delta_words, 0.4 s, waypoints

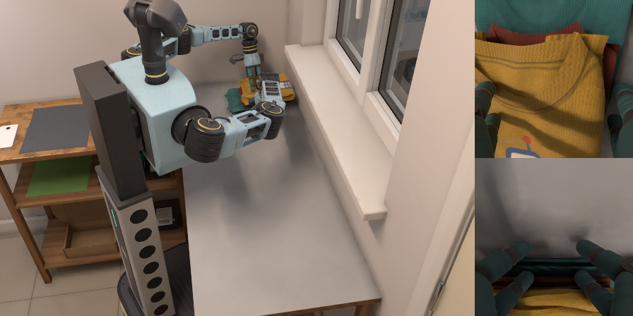R 67 1088 1580, -7 87 49, -99 0 -14, 44, tips 18 -30 131, 19 30 131, -19 30 131, -19 -30 131. L 42 1058 1721, 13 94 -31, -8 32 94, 112, tips 19 67 131, 19 -66 131, -19 -66 131, -19 67 131. Base. Camera 1119, -2 65 76, 100 3 0

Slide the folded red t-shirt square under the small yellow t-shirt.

R left 7 up 1 away 1 tipaway 0 close 1t500500500i500500500r500500500 L left 7 near 2 tipaway 0t500497500i500500500m500500500r500497501 B500500500
